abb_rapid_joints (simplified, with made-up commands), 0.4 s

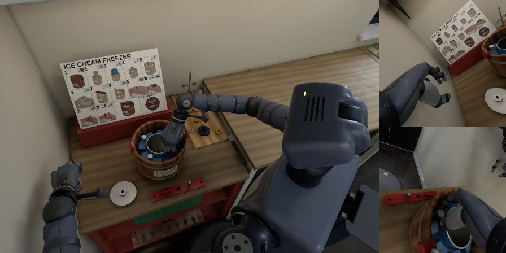R joints 52 29 -57 91 88 -78 -56, 488 -47 166, 2 3 -100, -25 97 2, 14, tips 16 31 124, 24 61 126, 6 58 125, -10 43 56, -22 42 51. L joints 81 75 -86 103 92 -29 -7, 590 314 296, 29 -18 -94, -80 49 -34, 32, tips 14 -24 124, 24 -70 125, 6 -71 125, -10 -40 66, -21 -39 60. Torso joints 723. Base. Camera 105 395 1063, 36 -51 -78, -77 -64 6
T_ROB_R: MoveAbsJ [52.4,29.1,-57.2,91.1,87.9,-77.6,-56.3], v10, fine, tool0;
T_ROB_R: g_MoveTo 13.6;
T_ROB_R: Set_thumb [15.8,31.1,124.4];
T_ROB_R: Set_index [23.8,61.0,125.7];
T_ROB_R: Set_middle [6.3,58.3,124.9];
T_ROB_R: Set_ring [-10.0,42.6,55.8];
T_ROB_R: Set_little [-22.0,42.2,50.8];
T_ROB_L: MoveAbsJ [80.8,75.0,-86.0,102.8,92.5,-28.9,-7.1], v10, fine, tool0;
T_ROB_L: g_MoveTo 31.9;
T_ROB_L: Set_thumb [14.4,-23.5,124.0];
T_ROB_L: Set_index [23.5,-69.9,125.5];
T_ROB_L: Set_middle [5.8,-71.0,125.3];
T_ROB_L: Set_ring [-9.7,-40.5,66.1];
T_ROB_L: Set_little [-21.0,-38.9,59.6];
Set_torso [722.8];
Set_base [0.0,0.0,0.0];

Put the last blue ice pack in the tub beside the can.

T_ROB_R: MoveAbsJ [52.1,29.0,-57.3,90.8,87.7,-77.2,-56.5], v10, fine, tool0;
T_ROB_R: g_MoveTo 0.0;
T_ROB_R: Set_thumb [15.7,35.4,123.4];
T_ROB_R: Set_index [23.3,58.7,125.0];
T_ROB_R: Set_middle [6.3,57.0,125.1];
T_ROB_R: Set_ring [-10.2,42.8,55.6];
T_ROB_R: Set_little [-21.5,41.8,51.1];
T_ROB_L: MoveAbsJ [80.8,75.0,-86.0,102.7,92.6,-28.9,-7.2], v10, fine, tool0;
T_ROB_L: g_MoveTo 31.8;
T_ROB_L: Set_thumb [14.6,-23.6,124.0];
T_ROB_L: Set_index [23.5,-70.8,125.4];
T_ROB_L: Set_middle [5.8,-70.9,125.3];
T_ROB_L: Set_ring [-9.8,-40.5,66.3];
T_ROB_L: Set_little [-21.5,-39.0,59.1];
